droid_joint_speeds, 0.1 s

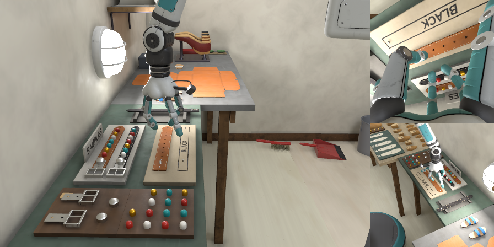R joints -5 63 93 0 23 -33, 591 46 60, 0 0 -100, 79 61 0, 38, tips 0 -27 146, 111 -36 131, 16 22 147, -16 22 147, -111 -36 130. Torso joints 867. Base. Camera 134 798 437, 41 -82 -40, -90 -44 -1

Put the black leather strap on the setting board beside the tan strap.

[0.18, 0.08, -0.20, 0.02, 0.13, -0.94, 0.76, 0.000, 0.000, 0.000, 0.010, 0.003, -0.008, 0.000, 0.000, 0.000, 0.000, 0.000, 0.000, 0.000, 0.000, 0.000, 0.000, 0.000, 0.000, 0.00]
